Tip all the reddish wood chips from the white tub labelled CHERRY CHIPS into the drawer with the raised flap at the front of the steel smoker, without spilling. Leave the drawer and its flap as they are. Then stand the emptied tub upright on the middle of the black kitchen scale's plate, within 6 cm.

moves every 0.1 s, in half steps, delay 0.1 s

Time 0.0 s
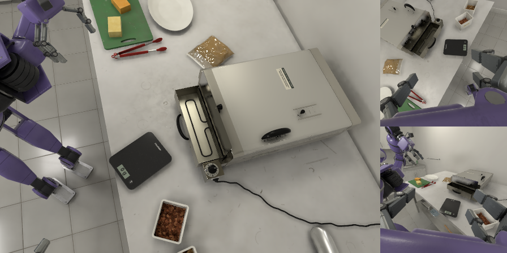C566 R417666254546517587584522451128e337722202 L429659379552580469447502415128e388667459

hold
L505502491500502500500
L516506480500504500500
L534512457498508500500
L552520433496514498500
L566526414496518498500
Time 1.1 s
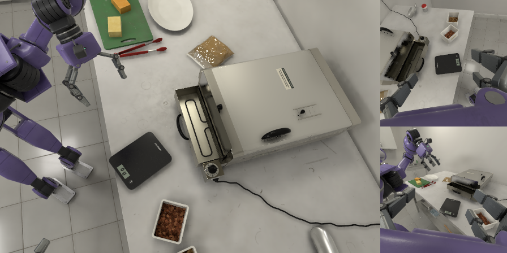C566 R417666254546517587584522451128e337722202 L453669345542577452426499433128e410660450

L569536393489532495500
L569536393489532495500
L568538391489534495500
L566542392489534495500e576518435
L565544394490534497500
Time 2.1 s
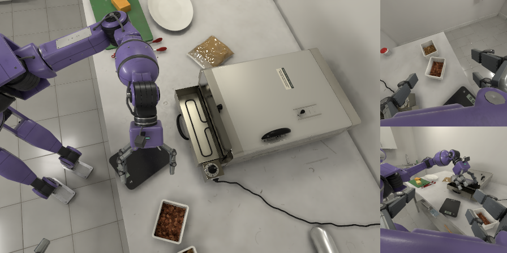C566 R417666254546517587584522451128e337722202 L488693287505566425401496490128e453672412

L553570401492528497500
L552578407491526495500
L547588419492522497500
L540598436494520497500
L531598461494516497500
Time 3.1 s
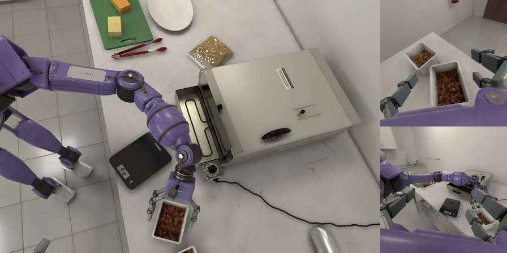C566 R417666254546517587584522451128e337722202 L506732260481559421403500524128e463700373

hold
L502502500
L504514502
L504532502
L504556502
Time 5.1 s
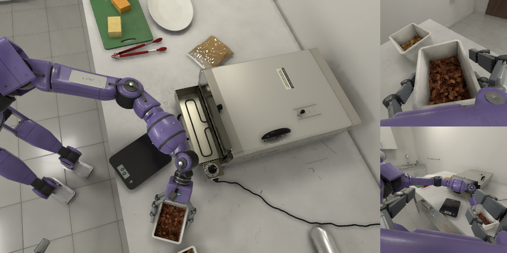C566 R417666254546517587584522451128e337722202 L506754261482559421403500523113e461712372

hold
hold
L500498500
L500486500
L500470500
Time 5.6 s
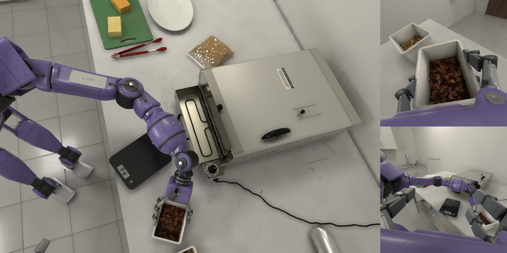C566 R417666254546517587584522451128e337722202 L506753261482559421403500523099e461712372

L500440502
L501414508500498500500
L500394526500492500500
L500390546500486500500e502434570
L502400570498480500500
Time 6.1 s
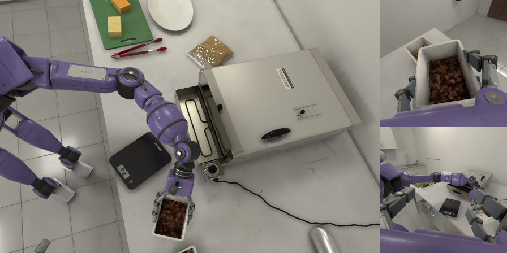C566 R417666254546517587584522451128e337722202 L507733265486559421402501518099e463702378

L504416590498478502500
L506436608500474502500
L507452616502470504500
L507466620505464512500
L509474620508458519500
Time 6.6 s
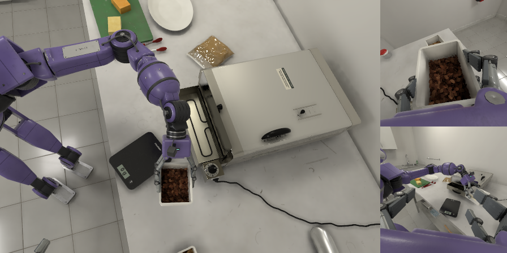C566 R417666254546517587584522451128e337722202 L508714292506560420400498492099e457687407

L510484614508456525500
L510490606509456529500
L511496597507454532500
L512498589503454530500
L514502583501456530500
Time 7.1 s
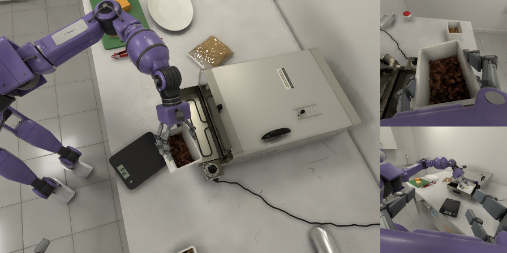C566 R417666254546517587584522451128e337722202 L511710321522568430417476450099e444675427

L513502579499456532500
L515504577495456533500
L517506573493456531500
L516508565492460527500
L515506553492466523500
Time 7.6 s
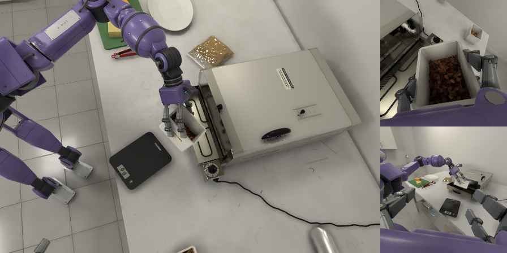C566 R417666254546517587584522451128e337722202 L515711342529573438454454424099e435669436

L511504535493476515500
L508504521495486509500
L503502510498494504500
hold
L500500500500500500500
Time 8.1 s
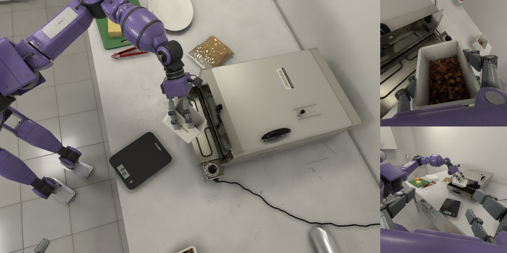C566 R417666254546517587584522451128e337722202 L517712349531573440472446420099e431667438

hold
L500500500
hold
hold
L502498498498498504500
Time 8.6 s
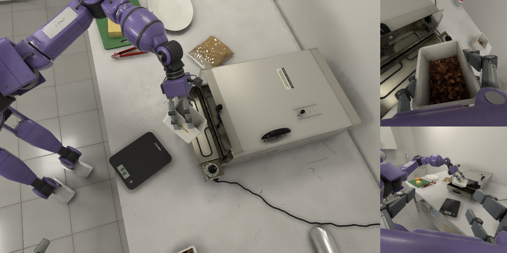C566 R417666254546517587584522451128e337722202 L517712349531573439472446420099e431667438

L504498498497494508500
L510498495493488513500
L515498493490482519500
L517498492486478523500
L518498494484478524500
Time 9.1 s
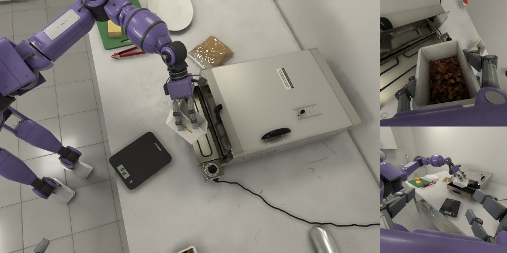C566 R417666254546517587584522451128e337722202 L520712348528573438488439422099e434669437

L518496496484478522500
L516494499484480520500
L514494499482482518500
L512496501481484516500
L512496501483484516500e498496500
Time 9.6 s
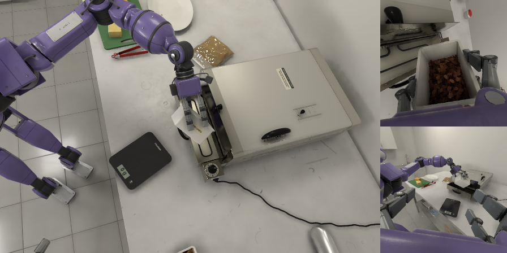C566 R417666254546517587584522451128e337722202 L524711347527568432515427433099e436671435

L510494503483486514500
L508494503485488511500
L509496505485490511500
L508494503485490511500
L506494503485490511500
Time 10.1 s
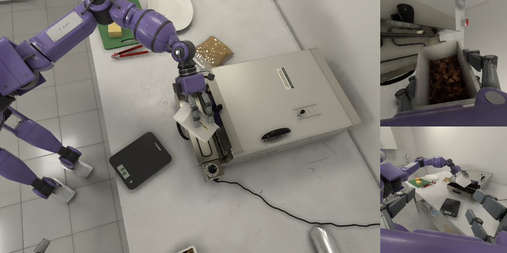C566 R417666254546517587584522451128e337722202 L527710348527561425532421448099e436671435

L504492504485488509500
L505488506485490509500
L503488506485490509500
L505490506485490509500
L503490506483492510500
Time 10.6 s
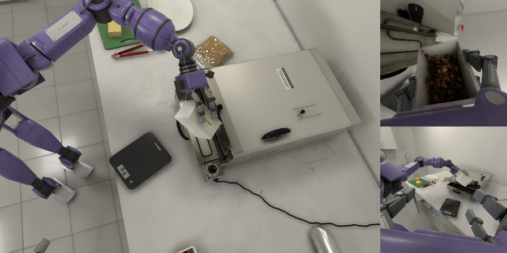C566 R417666254546517587584522451128e337722202 L528707349530552420544418463099e435670436

L503490508483492510500
L503490508483492510500
L503488508483492510500
L503488508483490508500
L501488508485490507500
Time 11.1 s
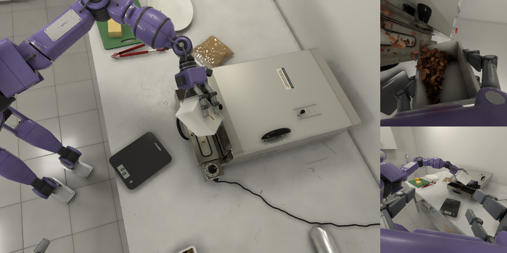C566 R417666254546517587584522451128e337722202 L529704351532542415554418480099e433670438

L501490508485490507500
L501488508483490508500
L501490508483492508500
L501490508482492506500
L501490508482490506500
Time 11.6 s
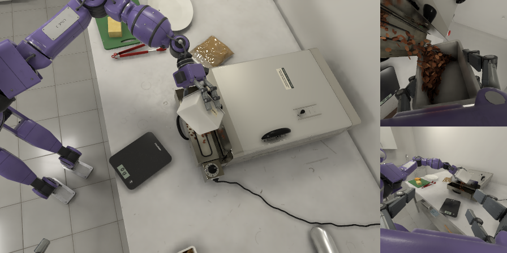C566 R417666254546517587584522451128e337722202 L529701353537530412561421499099e430668440

L499492510482490506500
L499492510480490506500
L499494512478490504500
L499496512476488504500
L497496514474488504500
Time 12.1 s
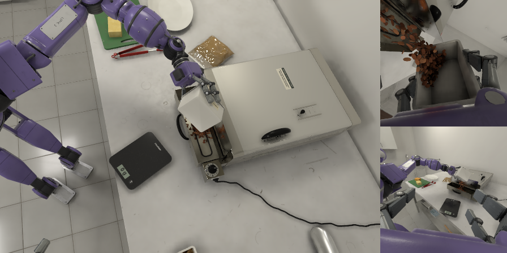C566 R417666254546517587584522451128e337722202 L529700356545516412564425519099e427666442

L495498512472488505500
L495500514472488503500
L495502514472490503500
L493502513474490502500
L493502509480492500500
